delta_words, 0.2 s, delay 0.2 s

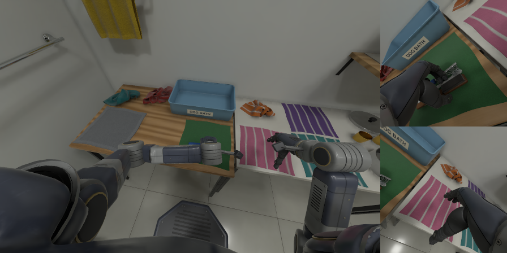R 341 475 237, 0 100 0, 20 0 98, 96, tips 15 -12 123, 21 106 124, 4 106 125, -13 107 122, -28 104 102. L 101 592 298, 0 100 0, -15 0 -99, 36, tips 15 -21 125, 24 -72 126, 6 -72 126, -10 -40 66, -21 -39 60. Base. Head 10 52. Camera 617, 0 79 62, 100 0 0

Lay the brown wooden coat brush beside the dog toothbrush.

R right 0 L right 1 away 1 close 20t500490500i500512500m500509500r500500500l501501501 B500500500 E501499
